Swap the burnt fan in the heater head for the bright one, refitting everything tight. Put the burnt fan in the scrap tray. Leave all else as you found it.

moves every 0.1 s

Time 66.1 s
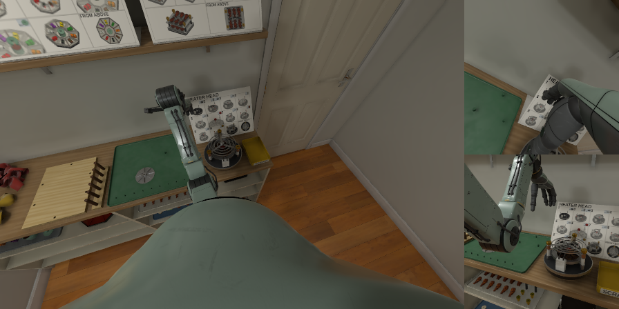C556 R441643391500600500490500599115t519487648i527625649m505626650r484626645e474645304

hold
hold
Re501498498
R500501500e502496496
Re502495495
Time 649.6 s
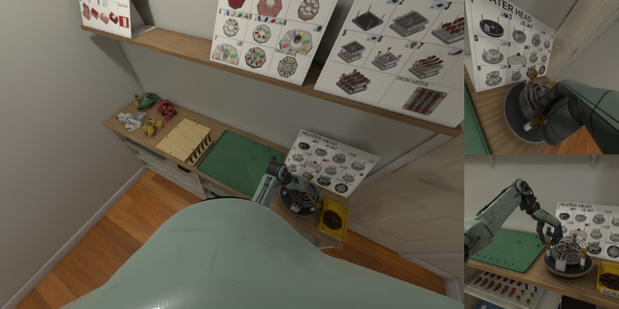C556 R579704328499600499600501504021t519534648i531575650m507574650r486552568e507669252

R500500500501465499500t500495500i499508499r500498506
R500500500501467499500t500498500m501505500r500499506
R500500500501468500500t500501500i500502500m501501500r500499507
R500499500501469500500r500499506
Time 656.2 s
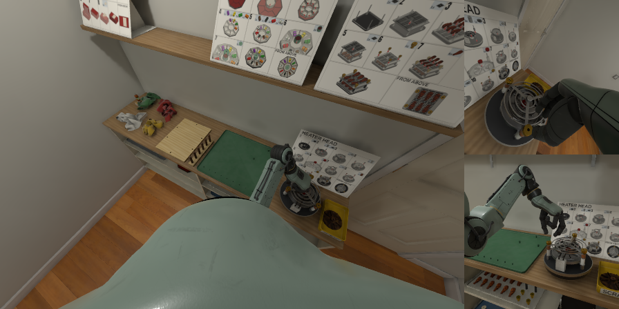C556 R584690326500600500590500457031t518530649i531580650m507580650r487550571e515666267

R534475481500480500500t501489500i500511500m501511500r500499507
R535477480500479500500t501489500i500511500m500511500r500500505
R532480482500481499500t500489500i500511500m500511500
R528482485500483499500t500489500i500511500m500511500r500500502
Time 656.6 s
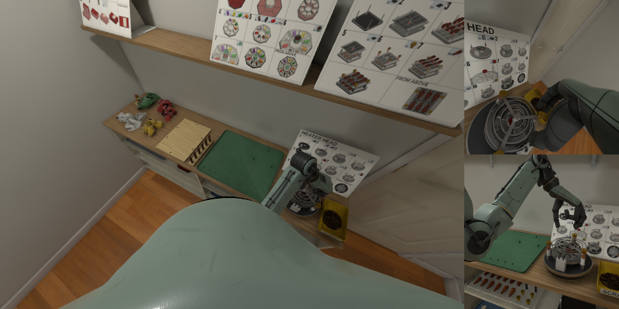C556 R598680318499600500599501486058t519517649i531595650m508594650r487549579e519666263

R521487489500488499500t500489500i500511500m500511500
R513491493500492499500t500488500i500511500m500511500
R506496496t500491500i500509500m500509500
Rm500506500
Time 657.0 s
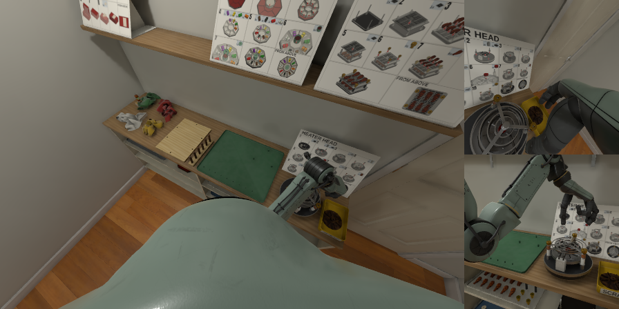C556 R605675315500600500600500500086t519503649i531609650m508608650r487548580e522666262

hold
hold
hold
hold
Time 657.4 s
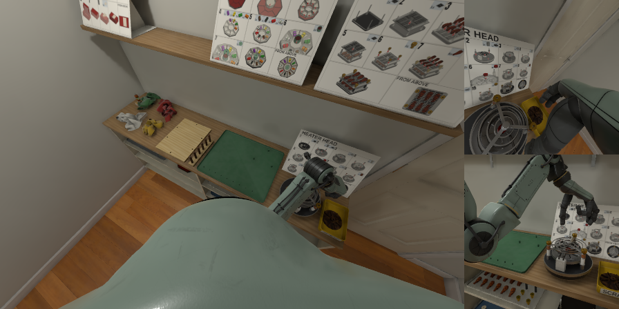C556 R605675315500600500600500499090t519501649i531611650m508611650r487548580e522666262

hold
hold
hold
hold
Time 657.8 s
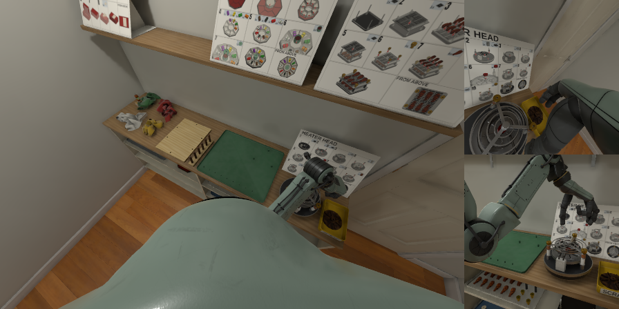C556 R605675315500600500600500499090t519501649i531611650m508611650r487548580e522666262

hold
hold
hold
hold
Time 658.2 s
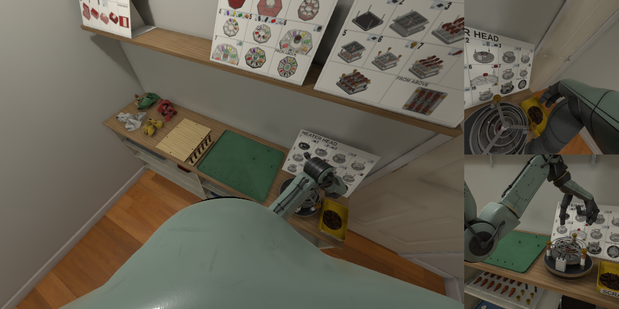C556 R605675315500600500600500499090t519501649i531611650m508611650r487548580e522666262

done
